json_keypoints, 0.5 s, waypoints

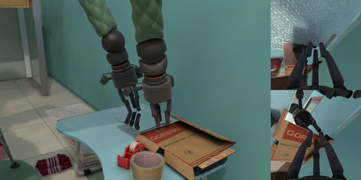R 608 -61 316, 26 10 -96, 26 95 17, 22. L 597 85 316, 27 -7 -96, 57 81 10, 23. Camera 138 -648 649, 51 81 -30, 84 -54 0
{"right": {"points": [577.1, -72.9, 431.1, 602.3, -81.1, 312.2, 613.2, -40.6, 319.3]}, "left": {"points": [564.7, 93.5, 430.8, 609.3, 102.0, 317.6, 584.7, 67.2, 313.4]}}

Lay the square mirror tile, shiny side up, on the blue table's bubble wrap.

{"right": {"points": [559.4, 32.6, 413.6, 584.6, 25.7, 294.6, 595.4, 66.1, 302.1]}, "left": {"points": [547.9, 196.3, 414.3, 592.2, 204.3, 301.1, 567.7, 169.6, 297.1]}}
